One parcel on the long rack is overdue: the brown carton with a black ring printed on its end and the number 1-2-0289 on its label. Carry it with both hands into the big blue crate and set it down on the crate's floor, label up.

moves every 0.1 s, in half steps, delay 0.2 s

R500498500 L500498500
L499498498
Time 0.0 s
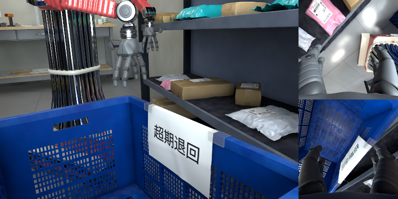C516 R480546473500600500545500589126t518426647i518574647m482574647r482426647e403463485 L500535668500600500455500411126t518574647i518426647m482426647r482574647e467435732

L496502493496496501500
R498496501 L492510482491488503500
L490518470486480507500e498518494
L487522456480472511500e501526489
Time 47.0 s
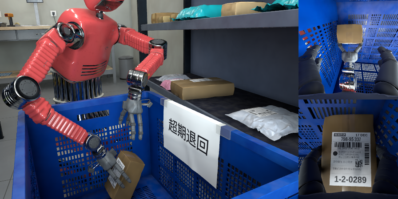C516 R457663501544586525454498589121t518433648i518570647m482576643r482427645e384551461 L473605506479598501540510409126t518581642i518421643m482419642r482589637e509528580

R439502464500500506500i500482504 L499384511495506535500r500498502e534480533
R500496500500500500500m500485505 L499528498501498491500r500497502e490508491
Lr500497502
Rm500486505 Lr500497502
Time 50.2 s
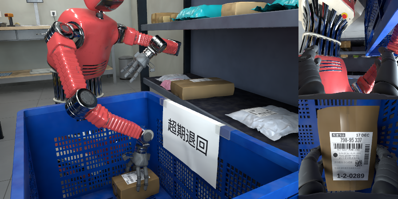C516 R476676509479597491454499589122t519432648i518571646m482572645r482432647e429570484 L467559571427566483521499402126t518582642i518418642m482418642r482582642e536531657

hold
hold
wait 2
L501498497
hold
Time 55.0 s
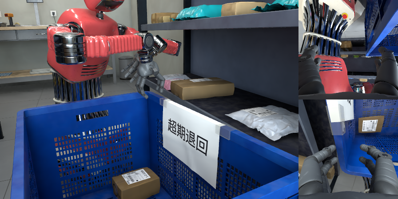C516 R501570526510598515410516459060t518461647i518537647m482538646r482463646e434514455 L467560571426566484521499402126t518582642i518418642m482418642r482582642e536531657

R512540515
R501562504
R498562501500500500500
R496548501
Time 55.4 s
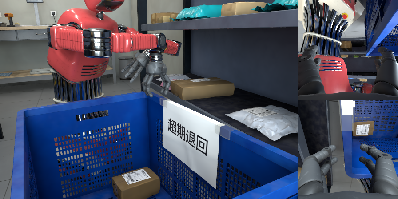C516 R505573531499600500410500457060t518461647i518538647m482538646r482462646e454511467 L467560571426566484521499402126t518582642i518418642m482418642r482582642e536531657

R498530501
R500514500
hold
hold
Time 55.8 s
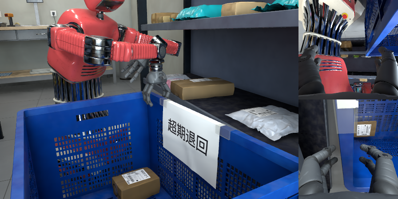C516 R505585531499600500410499457060t518461647i518538647m482538646r482462646e454517468 L467560571426566484521499402126t518582642i518418642m482418642r482582642e536531657

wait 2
Rt500502500i500498500m500498500r500502500
Rt500505500i500495500m500495500r500505500
hold
Rt500505500i500495500m500495500r500505500
Rt500505500i500495500m500495500r500505500
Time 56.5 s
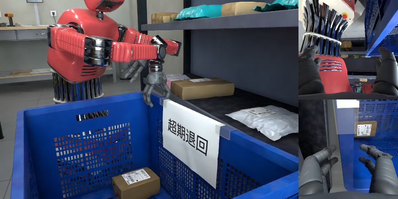C516 R505585531499600500410500457057t518463647i518536647m482537646r482464646e453518468 L467560571426566484521499402126t518582642i518418642m482418642r482582642e536531657

Rt500506500i500495500m500495500r500505500
Rt500506500i500495500m500495500r500505500
Rt500506500i500495500m500495500r500505500
Rt500506500i500495500m500495500r500505500
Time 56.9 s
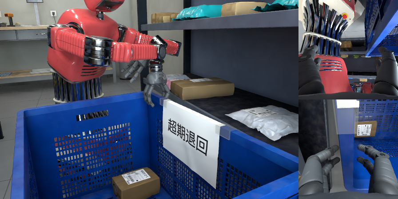C516 R505585531499600500410500457045t518470647i518530647m482531647r482470646e453518468 L467560571426566484521499402126t518582642i518418642m482418642r482582642e536531657

Rt500506500i500495500m500495500r500505500
Rt500506500i500495500m500495500r500505500
Rt500506500i500495500m500495500r500505500
Rt500506500i500495500m500495500r500505500
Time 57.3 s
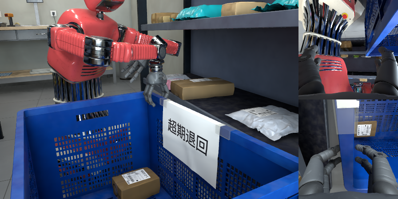C516 R505585531499600500410500457032t518477647i518525647m482525647r482475646e453518468 L467560571426566484521499402126t518582642i518418642m482418642r482582642e536531657

Rt500506500i500495500m500495500r500505500
Rt500501499i500495500m500495500r500505500
Rt500500499i500495500m500495500r500505500
R498498501i500495500m500495500r500505500
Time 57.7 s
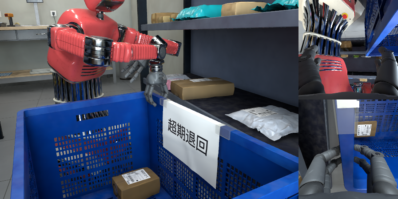C516 R505585531499600500410500457021t518483647i518520647m482520647r482480646e453518468 L467560571426566484521499402126t518582642i518418642m482418642r482582642e536531657

Ri500495500m500495500r500505500
Ri500495500m500495500r500505500
Rt500506498i500491497m500491497r500508497
Rt500519492i500474487m500475487r500525487
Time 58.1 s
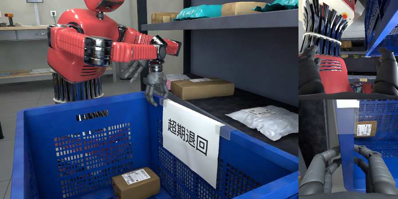C516 R505585531499600500410499457016t518482647i518514647m482515647r482486647e454518468 L467560571426566484521499402126t518582642i518418642m482418642r482582642e536531657

Rt500530484i500461473m500461473r500539473
R500496500t500531481i500458469m500458469r500542469
R497494492t500530482m500459470r500541471
R493492486t500529483i500459471m500459471r500540472
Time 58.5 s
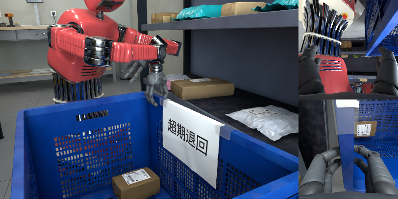C516 R505586531499600500410499457010t518485646i518512646m482512646r482488646e454518468 L467560571426566484521499402126t518582642i518418642m482418642r482582642e536531657

R489492474m500460472
R484492461r500541471
R481492451
R479492444e457488468
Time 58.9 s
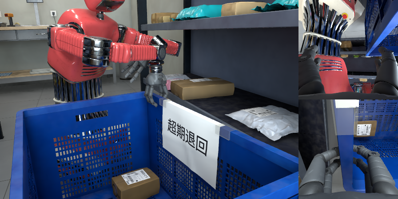C516 R504586530499600501410499456009t518485646i518510645m482510645r482487646e452518467 L467560571426566484521499402126t518582642i518418642m482418642r482582642e537531657

R477492445e455486469
R477492446 L498498501
R475492447497500499500
R472492448
